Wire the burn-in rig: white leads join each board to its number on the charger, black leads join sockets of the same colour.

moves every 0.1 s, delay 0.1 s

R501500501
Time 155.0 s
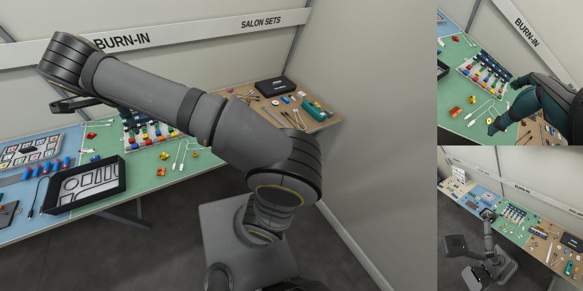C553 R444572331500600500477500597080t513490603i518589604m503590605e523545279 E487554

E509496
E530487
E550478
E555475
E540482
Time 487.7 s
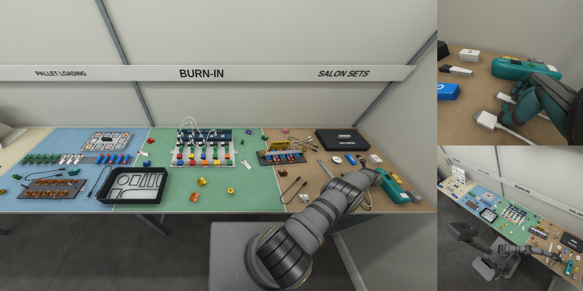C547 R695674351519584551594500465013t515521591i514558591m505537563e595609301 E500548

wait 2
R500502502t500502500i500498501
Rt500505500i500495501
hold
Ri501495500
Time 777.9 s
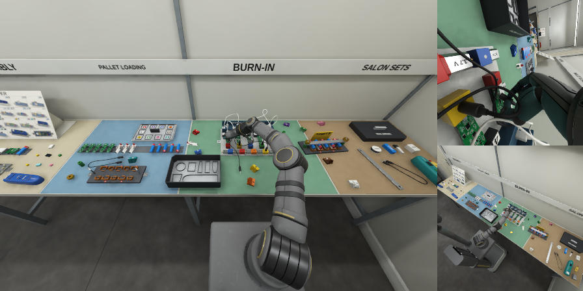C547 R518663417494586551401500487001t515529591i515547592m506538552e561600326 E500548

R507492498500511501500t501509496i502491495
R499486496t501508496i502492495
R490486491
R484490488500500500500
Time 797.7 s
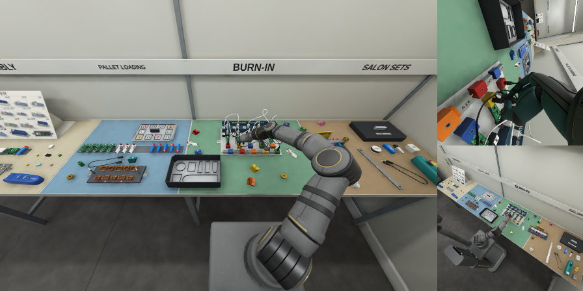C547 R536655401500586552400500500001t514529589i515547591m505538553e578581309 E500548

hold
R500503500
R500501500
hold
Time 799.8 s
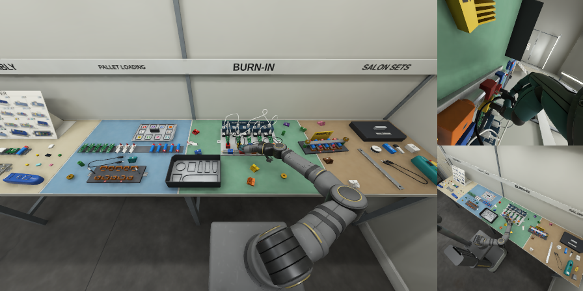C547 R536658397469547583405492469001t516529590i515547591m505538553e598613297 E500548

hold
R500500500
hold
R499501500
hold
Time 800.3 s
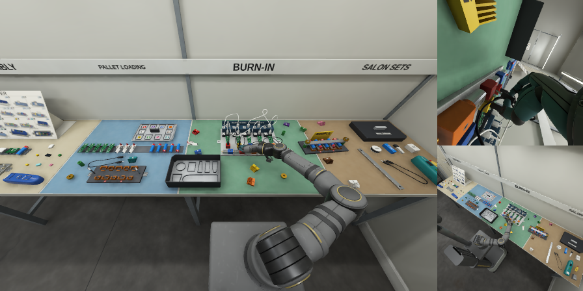C547 R536659397469547583405492469001t516529590i515547591m505538553e598613297 E500548

Re500509499
hold
hold
hold
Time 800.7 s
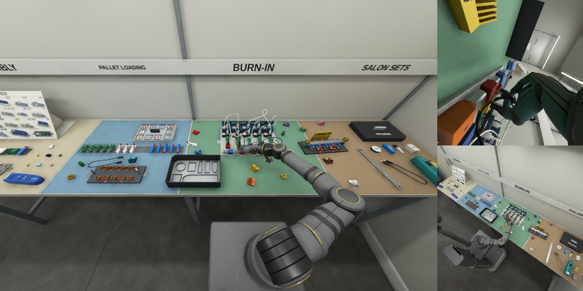C547 R535660397469547583405492469001t516529590i515547591m505538553e598615297 E500548

R500498501502500495500
R499497501503500491500
R499499501503500492500
R499503500
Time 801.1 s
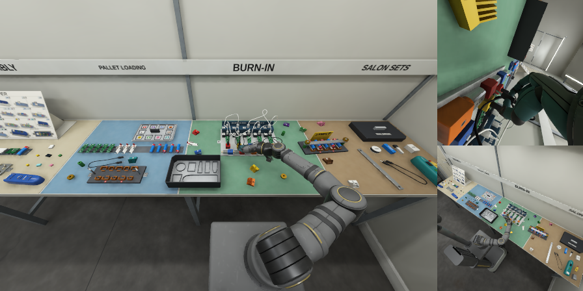C547 R535659397472547584405499469001t516529590i515547591m505538553e598613297 E500548

R500505500
R501504499e501510497
R501504499t501513494i503487492
R500505499500500500500
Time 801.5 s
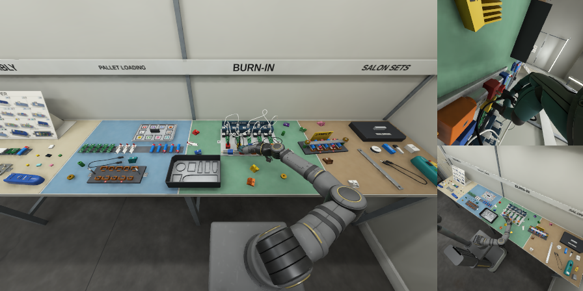C547 R535660397473547584405501469001t516529590i516547591m505538553e598613297 E500548

R500505500
R500505500
R500505500
R500504500
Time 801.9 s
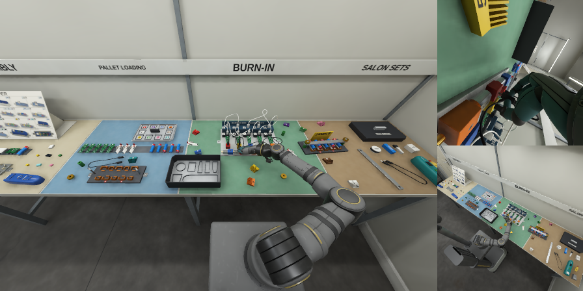C547 R535662397473547584405501469001t515529590i516547591m505538553e598616296 E500548

R500503500
hold
hold
R500503501t503520488i504481486
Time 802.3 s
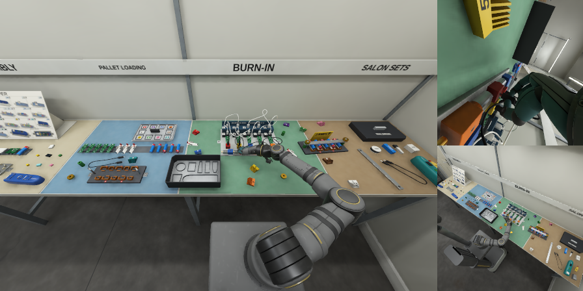C547 R535662397473547584405501469001t515529590i516547591m505538553e598616296 E500548

R500504501t504526482i506477480
R500506501t505526481i506477479
R500506500t505526481i506475478
R500507500t506526481
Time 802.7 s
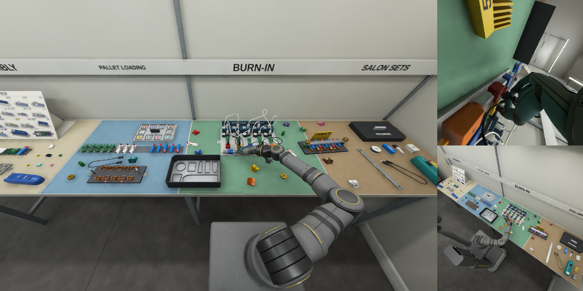C547 R535663397473547584405501469000t514530589i516548591m505538553e598616297 E500548

R500507500
R500508500
R500508500
R500508500
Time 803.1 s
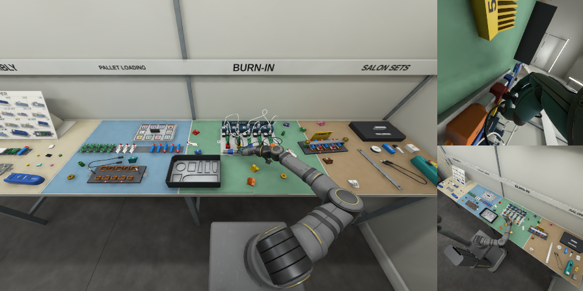C547 R535664397473547584405500469000t513531589i516548591m505538553e598617297 E500548

R500509500
hold
hold
hold
R499504500t505520486i505479485
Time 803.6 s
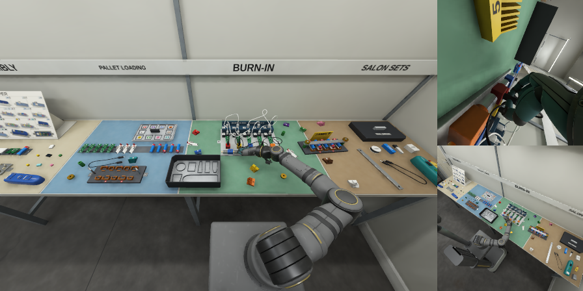C547 R535664397473547584405500469000t512531589i515548591m505538553e598618297 E500548

R500502500t502508496i502492496
R500500500t500499500i500499500
R500498501t500499500i499501500
R500497501t500499500i499501500
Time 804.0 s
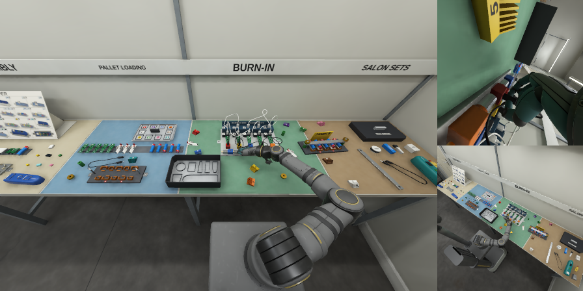C547 R535664397473547584405500469002t512529590i516549592m505538553e598617296 E500548

R500495500t501499499i500502499
R502489494t500496500i499505499m500500501
R503481489t501495501i499505500m500499505
R505471484499500500500t502496501m500500505
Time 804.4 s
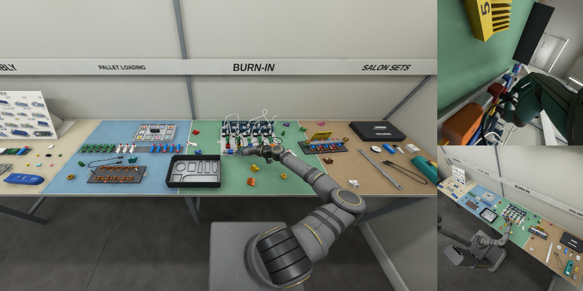C547 R536662395473547584405501469007t513526589i515553591m505537553e598616295 E500548

R505465484496501501500t502499501m500500505
R505467487490503502500m500500505
R504473491485506504500
R502477494481507505500m500500503
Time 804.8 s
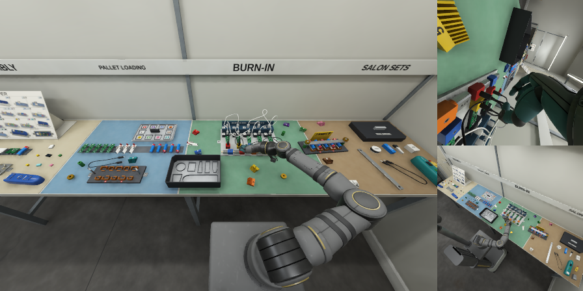C547 R538651390474553581404497472010t514524591i514555592m505537560e601607290 E500548

R501479495480508506500
R502480496480509505500
R504480496481510505500
R506481497481510505500
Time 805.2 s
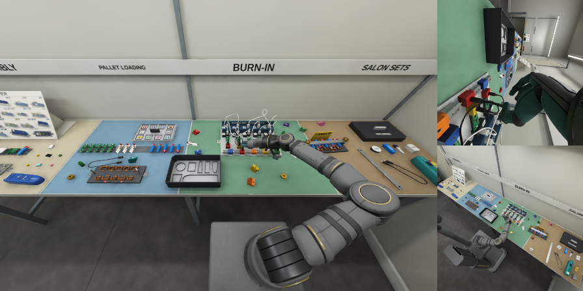C547 R538644388479569569402486484010t515524591i514555592m505537562e598595290 E500548

R509481498482510505500
R512483500482511505500
R515485501482512505500
R516488502482512505500
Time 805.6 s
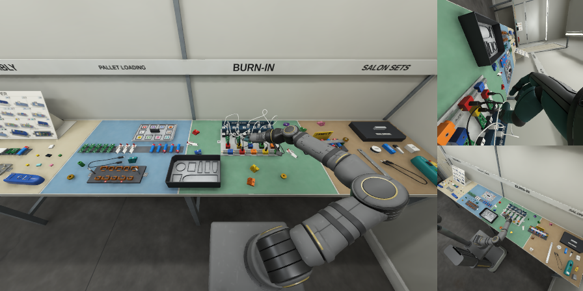C547 R542638387482582554403478501010t515524591i514555592m505537562e595585290 E500548

R517489503482513505500
R518491504483513505500
R520492505484514505500
R521494505484514505500
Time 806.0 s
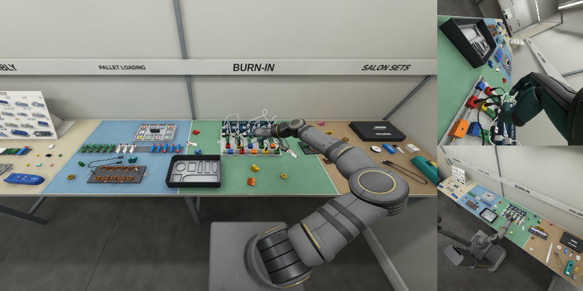C547 R548634387484591538406474522010t515524591i514555592m505537562e591579291 E500548

R521495506484515505500
R521496506484515505500
R521497506485515505500
R521498506486516505500
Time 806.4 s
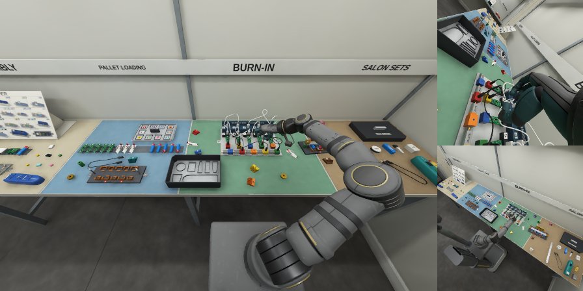C547 R556633389483596522414475544010t515524591i514555592m505537562e588577293 E500548

R521498507486516505500
R522498507487517505500
R522499507487517506500
R523500506488518506500
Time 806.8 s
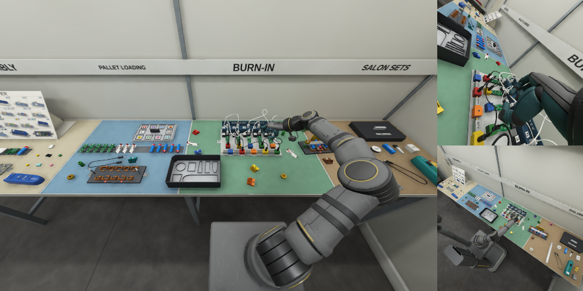C547 R563632390480598509426479564010t515524591i514555592m505537562e586576295 E500548

R523500506488518506500
R524500506489518506500
R523499507490518506500
R523500507490518507500
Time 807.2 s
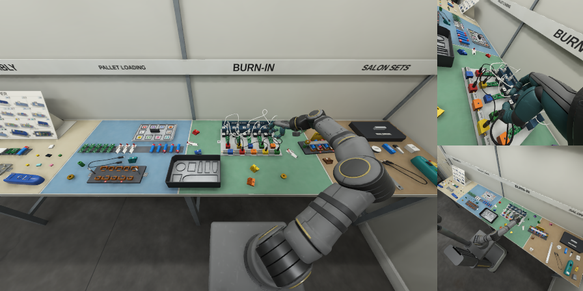C547 R571632392473596500444484581010t515524591i514555592m505537562e585576297 E500548

R524500506491519507500
R525500506491519507500
R525500506492519507500
R524500506493519508500
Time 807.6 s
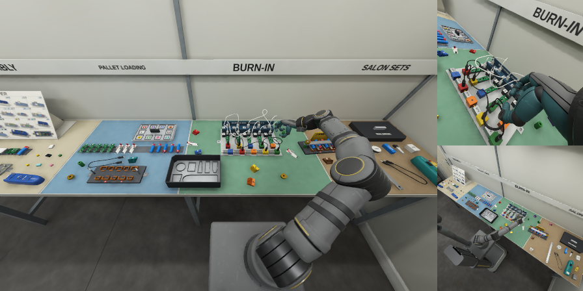C547 R580632394464593496466491593010t515524591i514555592m505537562e585578299 E500548

R525500506494519508500
R525500505494520509500
R526500506494520509500
R525500505495519509500
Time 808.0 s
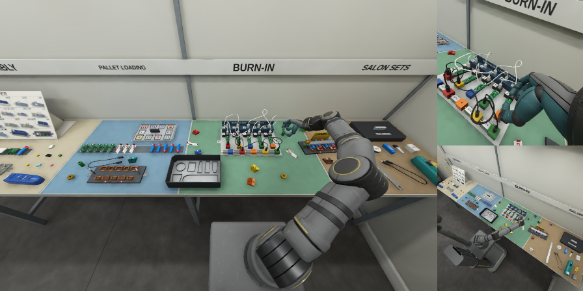C547 R588632396454589499490496599010t515524591i514555592m505537562e585580300 E500548

R523500505497517509500
R516500503498512506500
hold
R502500501
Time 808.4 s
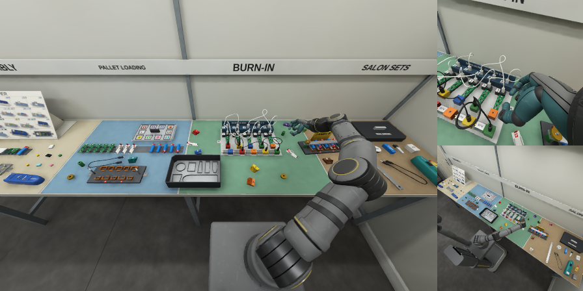C547 R595632398445584505509500600010t515524591i514555592m505537562e586582300 E500548

hold
hold
hold
B502495496
B506487489
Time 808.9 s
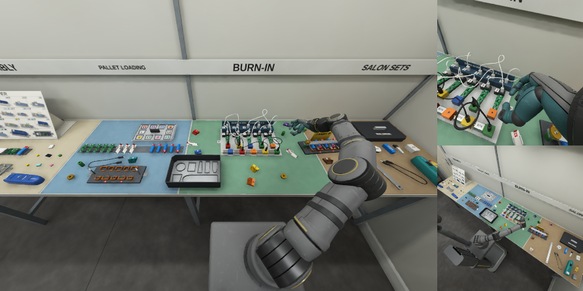C547 R596632398446584505509500600010t515524591i514555592m505537562e586582301 E500548

B511478481
B516469474
B520460467
B523453461
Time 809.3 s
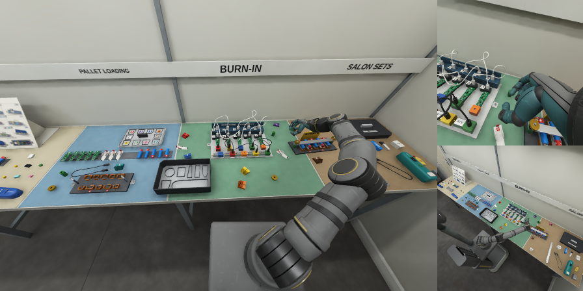C547 R596631398446584505509500600010t515524591i514555592m505537562e584582300 E500548

B525447456
B527442452
B529438448
B530436446
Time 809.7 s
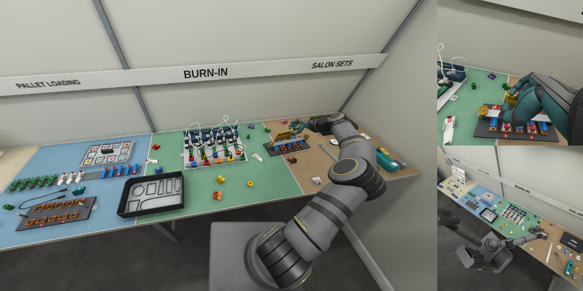C547 R596632398446584505509500600010t515524591i514555592m505537562e583582300 E500548

B530435446
B530436447
B529438449
B527442452
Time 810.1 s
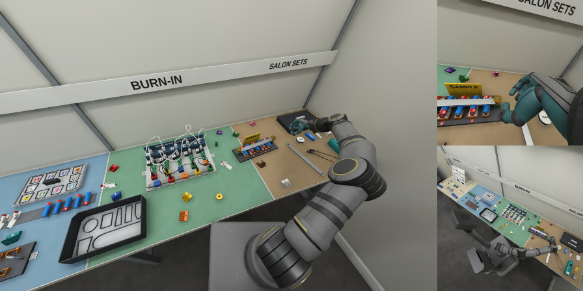C547 R596632398446584505509501600010t515524591i514555592m505537562e582582300 E500548

B525447456
B522454461
B519462467
B515470475
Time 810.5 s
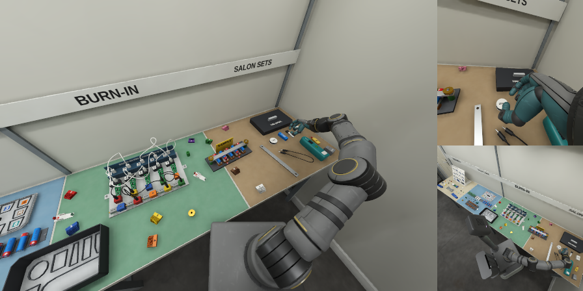C547 R595632398445584505509501600010t515524591i514555592m505537562e583582300 E500548

B511478482
B506488490
hold
hold
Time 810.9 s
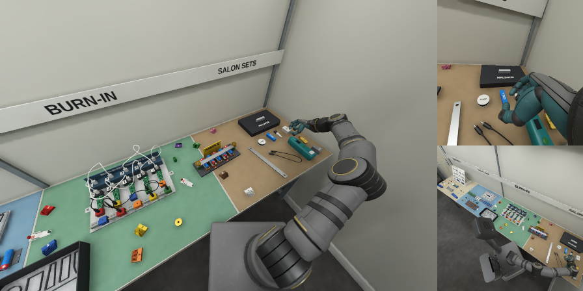C547 R595632398445584505509501600010t515524591i514555592m505537562e585582300 E500548

hold
hold
hold
hold
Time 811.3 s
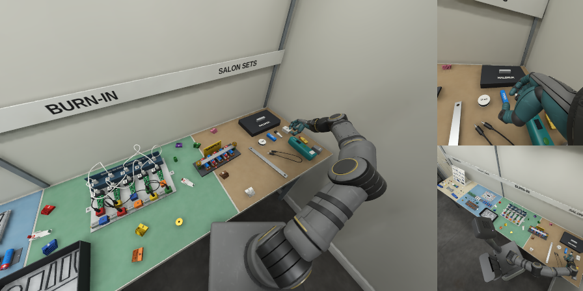C547 R596632398446584505509500600010t515524591i514555592m505537562e586582301 E500548

R500508500
R500517499
R500528499
R501535499
R501542499
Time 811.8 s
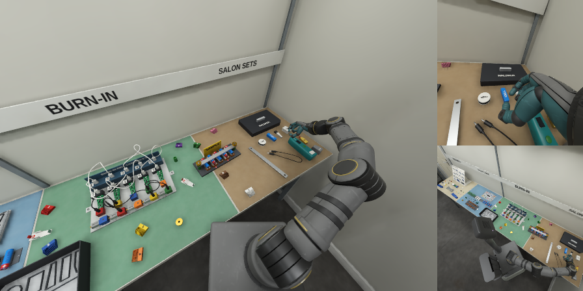C547 R596637398446584505509500600010t515524591i514555592m505537562e587583301 E500548

R501545498
R501541498
R501535499501501499500
R501525499
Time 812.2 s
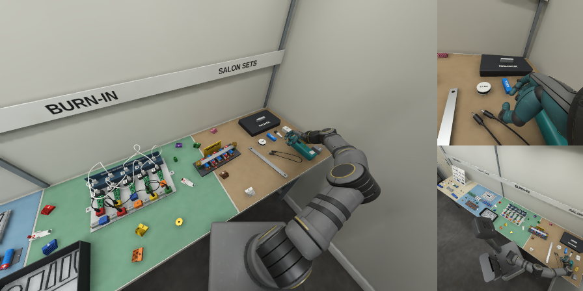C547 R596652397445584505509501600010t515524591i514555592m505537562e590590302 E500548

R500517500
R500509500500500500500
hold
hold
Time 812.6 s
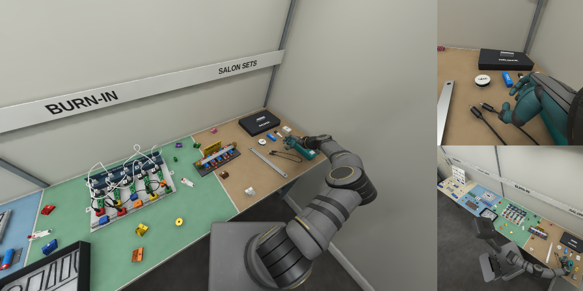C547 R596659397446584506510500599010t515524591i514555592m505537562e591593302 E500548

R500500500
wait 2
R494506501497496500500
R488514502494492500500
R482522503492489500500
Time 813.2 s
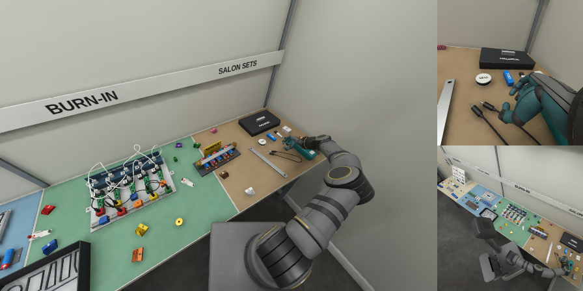C547 R595661397446584503508501600010t515524591i514555592m505537562e591594303 E500548

R479527502492490500500
R481527501495493500500
R486525500
R492519499
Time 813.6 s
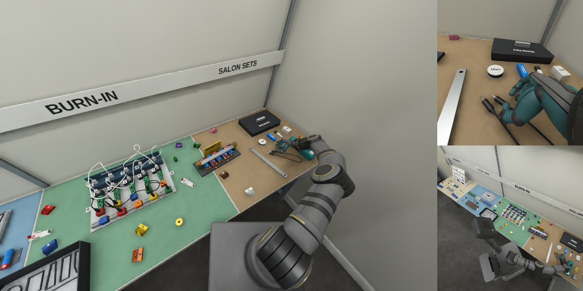C547 R589670397446584490497510599010t515524591i514555592m505537562e587601309 E500548

R495513499
R497507500
hold
hold
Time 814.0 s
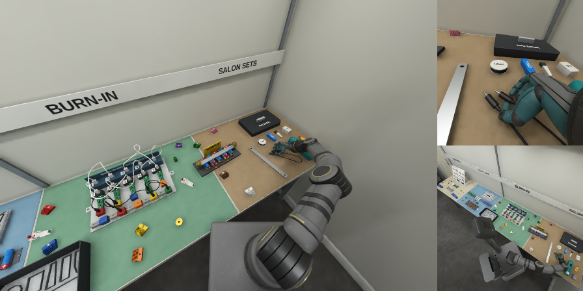C547 R587674397446584490496510599009t515524591i515555591m505537562e587603310 E500548

hold
Ri500500501
hold
R499501500501500500500t500505500i500496501
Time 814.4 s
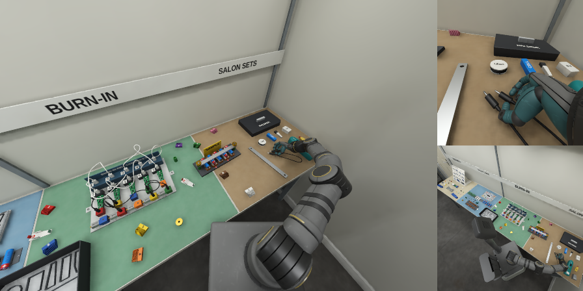C547 R587674398446584490496509599009t515524591i515555591m505537562e587603310 E500548

R497501500505501501500
R497501499507502501500i500495500
Ri501495500
Ri501495500
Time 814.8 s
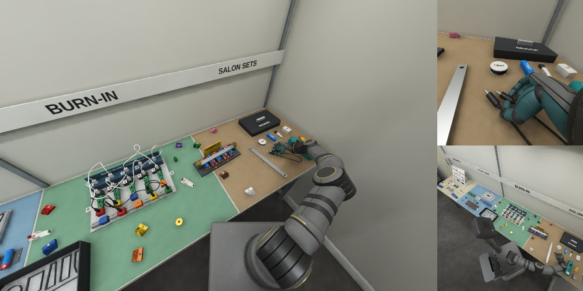C547 R586675398445584496498504600003t514528591i515551592m505537562e589603308 E500548

Rt500499499i500497499
Rt501507496i501491495m500500498
Rt502514493i503486492m500500497
Rt501512495i502489494
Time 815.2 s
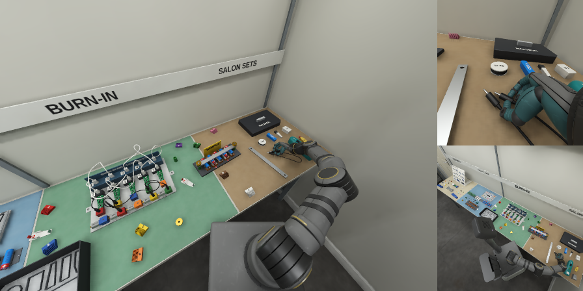C547 R586675397445584497498503600001t514528590i515547591m505537561e590602307 E500548

Rt501507498i501493497m500500497
R500495500t501507497
R500486500m500500497
R500473500
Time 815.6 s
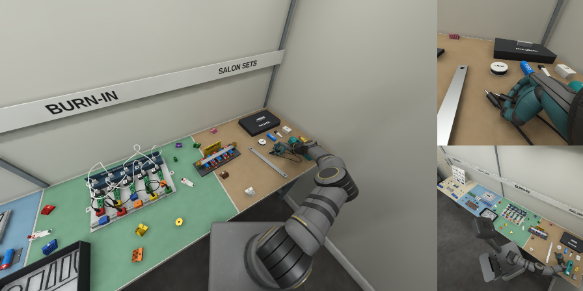C547 R586674397445584496498503600001t514528590i515547592m505537558e590602307 E500548

R499460498
R499449496501497499500m500500498
R499442494502491498500
R499438494504486497500t502509496i502491495m500500498
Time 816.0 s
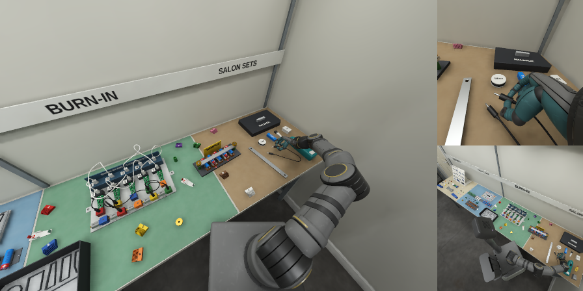C547 R586660397446584496496502600001t514528590i515547592m505537555e589594305 E500548

R498436493504483496500t502510495i502490494m500501498
R498436492504483496500t502512494i503488493
R497436491504483496500t502513493i502487492
R497437490504483497500t502515492i503486491
